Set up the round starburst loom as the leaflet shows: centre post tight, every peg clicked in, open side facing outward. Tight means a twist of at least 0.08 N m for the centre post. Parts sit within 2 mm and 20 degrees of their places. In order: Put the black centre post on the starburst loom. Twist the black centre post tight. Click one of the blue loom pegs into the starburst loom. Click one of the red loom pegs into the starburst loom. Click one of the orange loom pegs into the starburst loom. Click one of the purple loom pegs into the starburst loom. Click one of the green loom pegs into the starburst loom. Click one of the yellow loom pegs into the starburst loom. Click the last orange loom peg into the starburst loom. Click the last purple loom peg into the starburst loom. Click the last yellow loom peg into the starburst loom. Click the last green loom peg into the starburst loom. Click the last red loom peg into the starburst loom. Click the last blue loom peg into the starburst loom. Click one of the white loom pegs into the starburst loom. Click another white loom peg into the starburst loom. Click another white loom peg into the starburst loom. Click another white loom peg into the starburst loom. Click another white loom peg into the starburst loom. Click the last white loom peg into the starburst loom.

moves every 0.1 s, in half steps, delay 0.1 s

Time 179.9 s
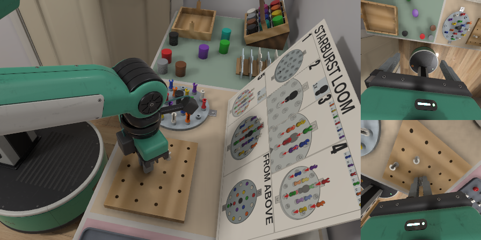C547 R487618327500600500554500416011e409537282 L490549436500600500479500402110e465514523

R507426534500478500500
R520440574500470500500e541472536
R530464610500466500500e569478561
R537484630500462500500
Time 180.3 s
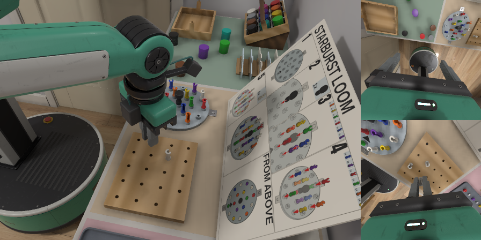C547 R490607338500600500567500426011e412532285 L489549436500600500479500402110e465514523

R540494633500460500500
R536500632500458500500
R536498632501458498500
R536500632501462498500
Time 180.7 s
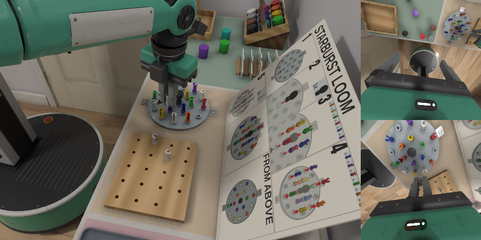C547 R499606369499600500588500452011e432532307 L490549436500600500478500402110e465514523

R537506630501464498500
R531524612501468498500e552524600
R524542589501472498500e539528585
R513548550501478498500
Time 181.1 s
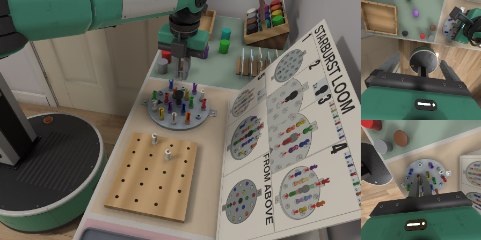C547 R506611393499600500597501474011e443536327 L490549436500600500479500402110e465514523

R504542515501484498500
R499524497501492498500
hold
hold
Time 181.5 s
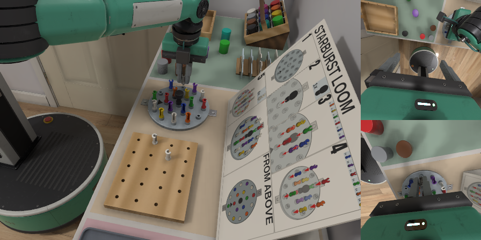C547 R507617396500600500598500482011e444540330 L490549436500600500479500402110e465514523

hold
hold
hold
R497498497
hold
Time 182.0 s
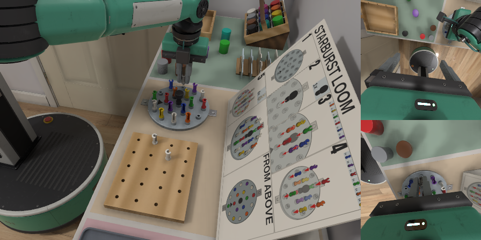C547 R507617396500600500598500482011e444540330 L490549436500600500479500402110e465514523

R499498497
hold
hold
hold
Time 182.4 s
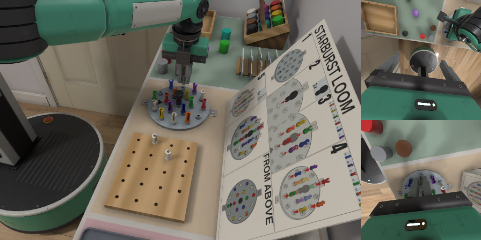C547 R507617395500600500598500482011e444540330 L490549436500600500479500402110e465514523

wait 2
R496504498
R496508498
R496510498
R498512499
R498512499
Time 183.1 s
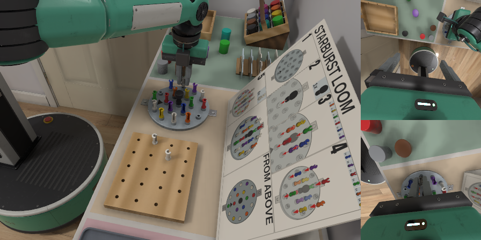C547 R507619395500600500598500482011e444541330 L490549436500600500479500402110e465514523

R498514499
R498518499
R498520499
R498518499
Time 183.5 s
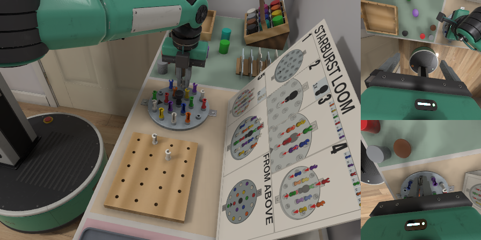C547 R507621395500600500598500482011e445542330 L489549436500600500479500402110e465514523

R496512498
hold
hold
R496506498499498502500
R496500498499498502511
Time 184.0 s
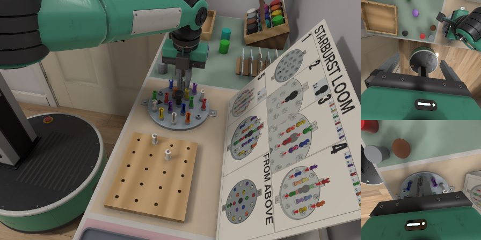C547 R507621395500600500598500482011e445542330 L489549436500600500479500402110e465514523

hold
hold
hold
R497492501
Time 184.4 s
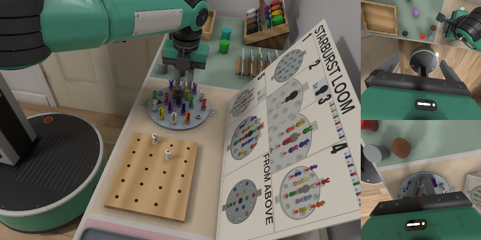C547 R507622395500600500598500483022e445542330 L490549436500600500479500402110e465514523

R497482501
R498468499500502500500
R497452492500506500500
R495444482500510500500
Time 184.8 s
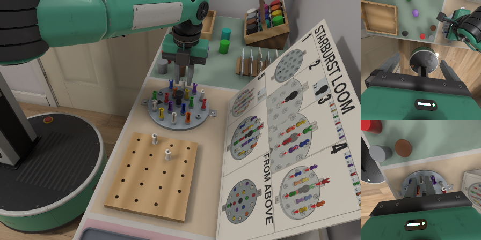C547 R507616395500600500598500481022e444539329 L490549436500600500479500402110e465514523

R492456455500514500500
R486476424500516500500
R483490394500518500500
R482494378500520500500
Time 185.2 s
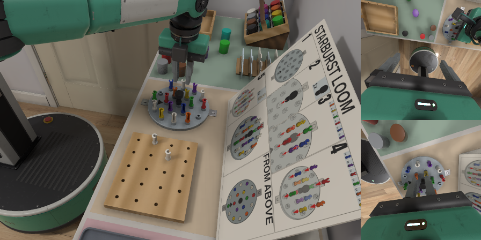C547 R505610381500600500595500470022e439535317 L490549436500600500479500402110e465514523

R480498373500520500500
R479500375500518500500e452496426
R480500377500518500500
R481500380500518500500
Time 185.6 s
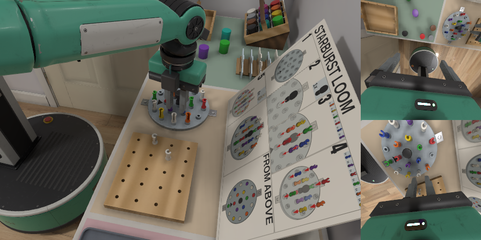C547 R501610357500600500591500458022e430534304 L490549436500600500479500402110e465514523

R481506389500516500500
R484510408500512500500
R490518443500510500500
R496522474499508502500
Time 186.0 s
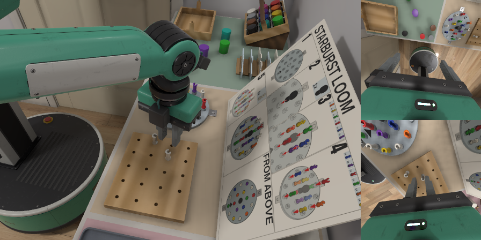C547 R498612335500600501585500448022e419536290 L489549436500600500479500402110e465514523

R498516495
R498504499498502499500
hold
R497496501
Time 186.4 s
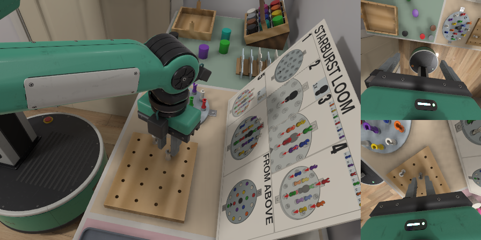C547 R498614334500600500584500446022e419537290 L490549436500600500479500402110e465514523

hold
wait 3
R498498504
hold
hold
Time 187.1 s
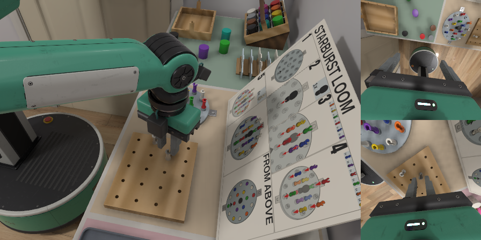C547 R498614334500600500584500446022e419537290 L490549436500600500479500402110e465514523

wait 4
R497508501
R497518501
R497526501
R498530499
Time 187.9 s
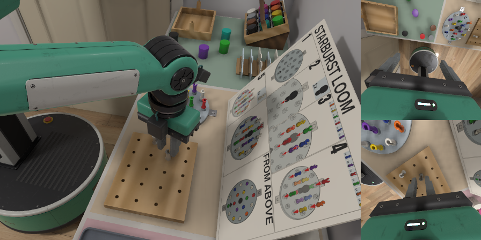C547 R498617335500600500584500446022e419538290 L490549436500600500479500402110e465514523

R498526499
R500516500
R499506502
hold
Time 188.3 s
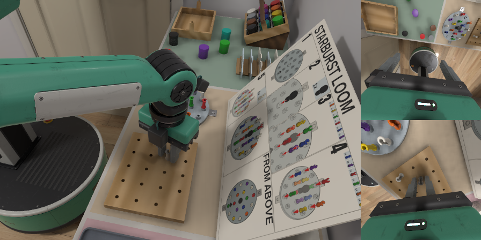C547 R498622334500600500584500446022e420541291 L490549436500600500479500402110e465514523

hold
R497498501500500500478
hold
hold
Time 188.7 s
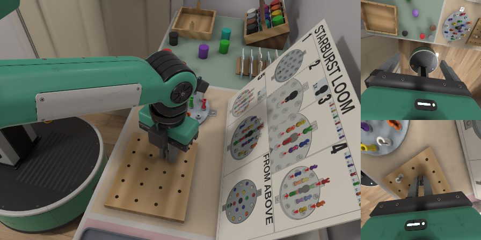C547 R498622334500600500584500446012e420541291 L490549436500600500479500402110e465514523

hold
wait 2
R497480501
R498460504500494500500e503480503
R496440520500470500500e506470507
